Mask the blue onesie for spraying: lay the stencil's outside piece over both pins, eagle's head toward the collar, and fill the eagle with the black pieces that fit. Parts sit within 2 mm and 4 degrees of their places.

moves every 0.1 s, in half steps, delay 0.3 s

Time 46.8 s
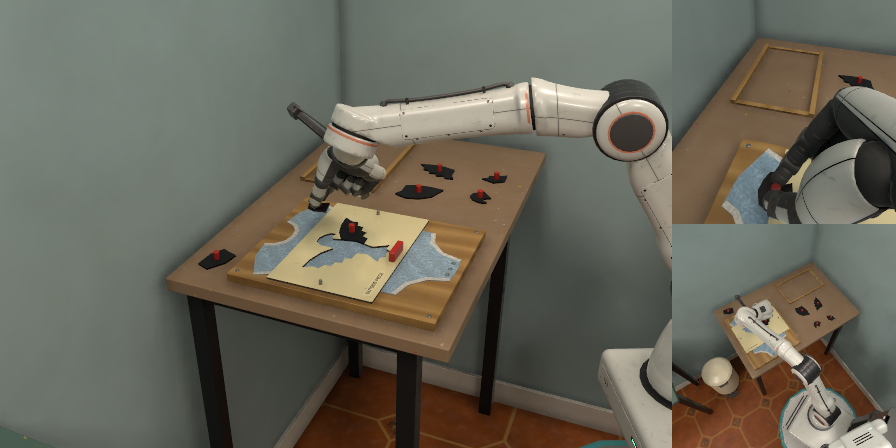C529 R495661571455586525551501586000t522552676i523581678m509563592r486560582l470559574e612599506

R513526462499508498500
R507526488
R503516501
Rt500504499i500496499
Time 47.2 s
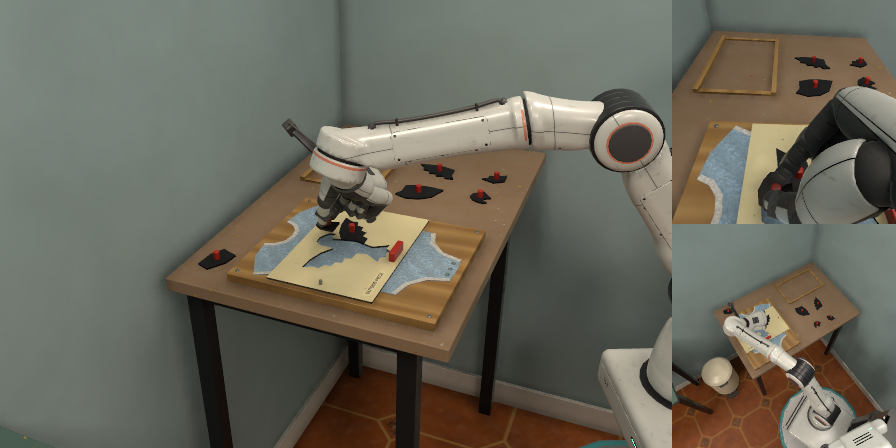C529 R499665557460586533565501576000t522552676i523581678m509563592r486560582l470559574e609600501

Rm500499502r500500502l500499501
Rm500499503r500499503l500499502
R500500500l501499503
R498502497497500499500m500500502l501499502
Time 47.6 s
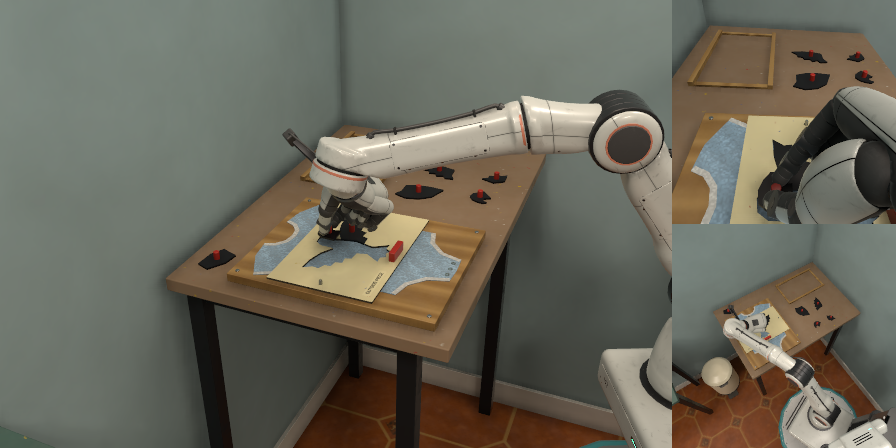C529 R499668557461586532565501576000t521552676i523581678m509563593r486560582l469559575e608601500

R497504495
R498504497
R500506500
R501508502
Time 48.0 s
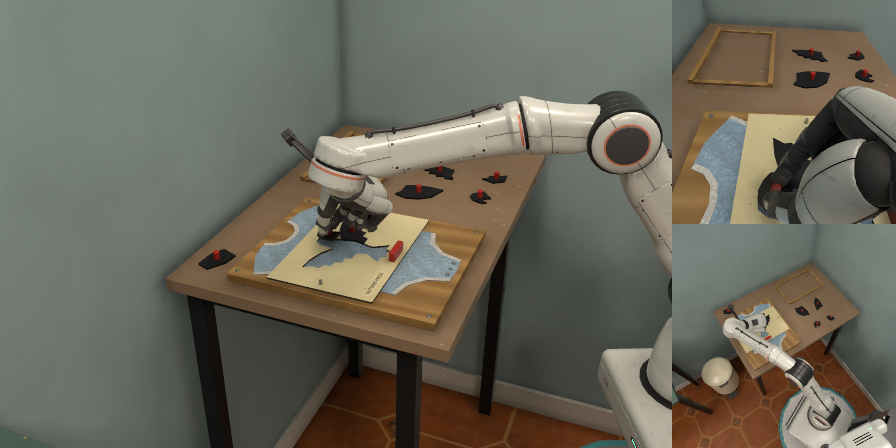C529 R499668556461587531565502576000t521552676i523581678m509562596r486559585l470557577e607601500

R503508501
R503506501
R504504502
R504504502
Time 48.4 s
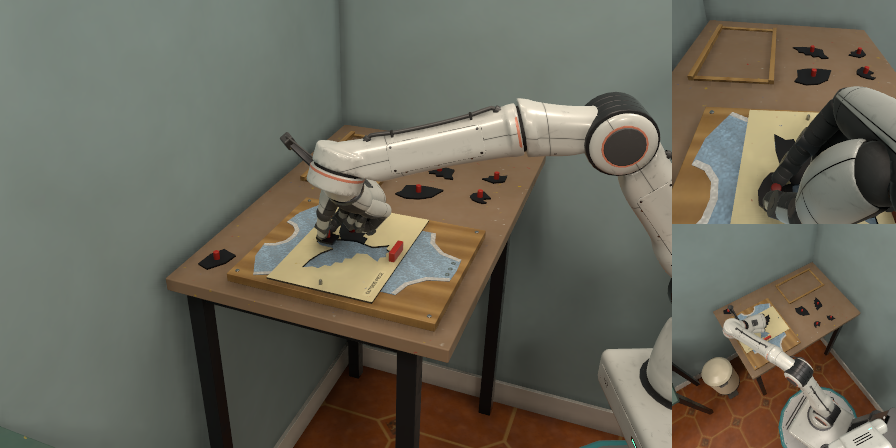C529 R498670556461587531565502576000t521552676i523581678m509562596r486559585l470557577e607601500

R504504502
R502504503
R502504503
hold
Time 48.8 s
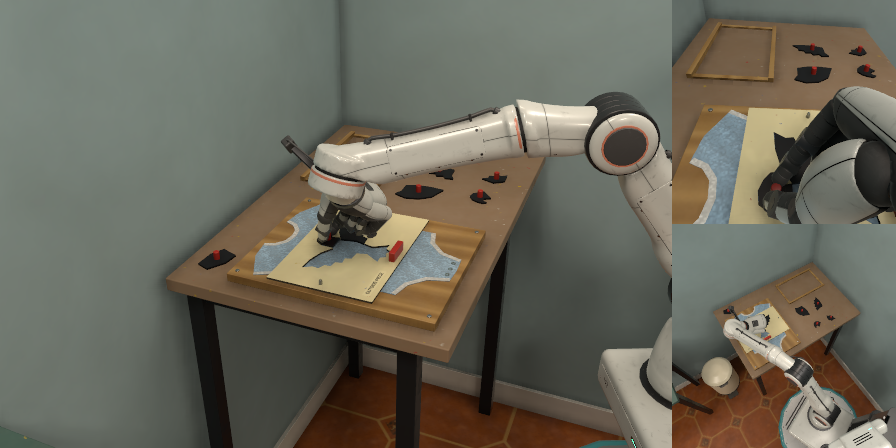C529 R499672557461587531565502576000t521552676i523581678m509562596r486559585l470557577e607601500

R502500499
R500502500
R500504500
hold
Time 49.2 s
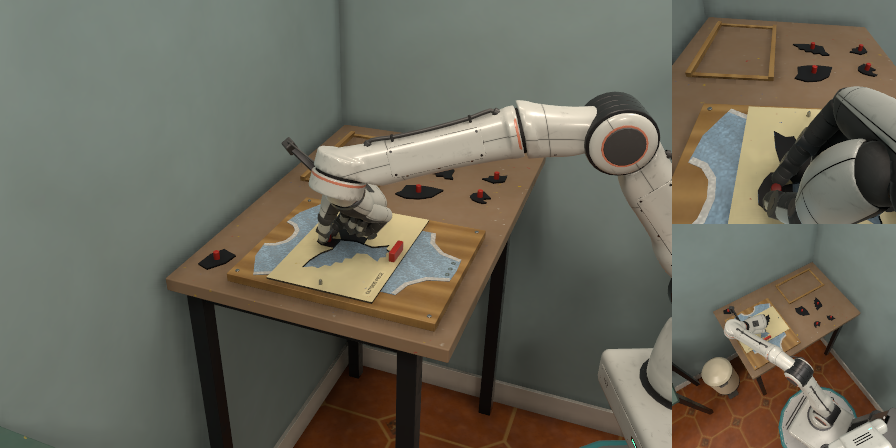C529 R499672557461587531565502576000t521552676i523581678m509562596r486559585l470557577e607601500

hold
R500502500t500502499i500498499
R500500500t500499500i500499500
R502498499i500501500
Rt500498500i500502500
R501496502t500498500i500503500
R501494502t500497500i499503500
R503490501t500492500i499508500m500500503r500500503l500500502
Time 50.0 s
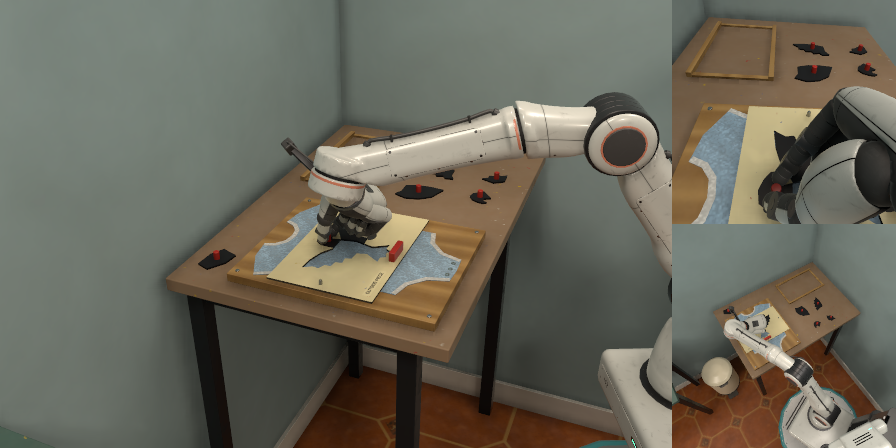C529 R499672557461587531565502576000t521551676i523582678m509563596r486559585l470557577e607602500

R502486499t500487500i499513500m500498505r500500504
R502480499m500498506r499501505l500499502
R502478499m499499505r500500503l500500502
R503476501r500500503l500500502
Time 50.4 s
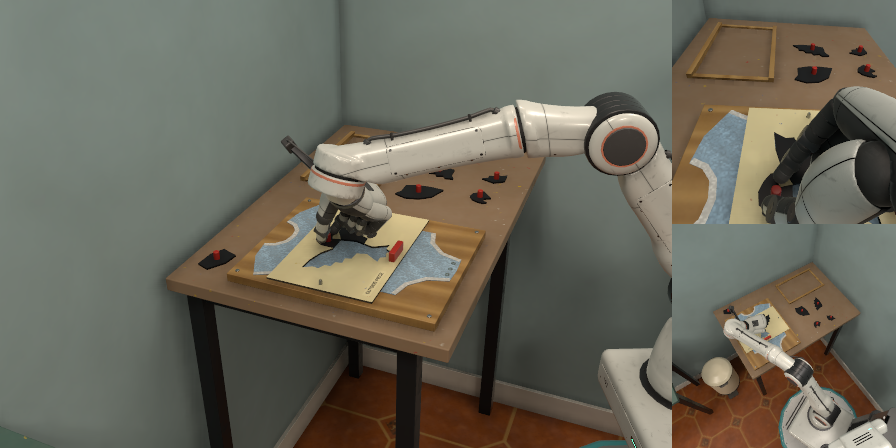C529 R499671557461587531565502576011t521543676i522590678m509562599r486559587l469557579e607601500

R501478502m500501503l501500502
R501484502m500501502r500499502l501500502
Rr500499502l501500502
Rl500500502
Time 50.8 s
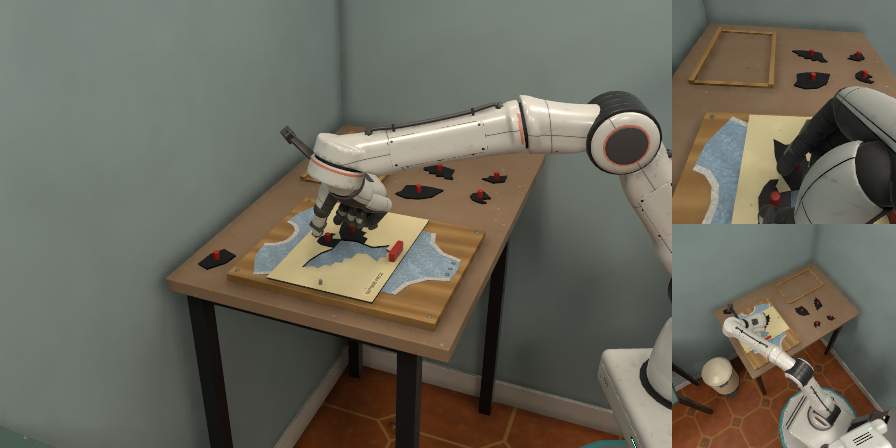C529 R499666557461587531565502576021t521536676i522597678m509561604r486559591l469557581e608601500

Rr500499501l500499502
R503498501t500502500i499496499r500499501
R511486509t501508500i500494499l501499501
R520476523t501509500i500494500
R537478545500496500500t500504500
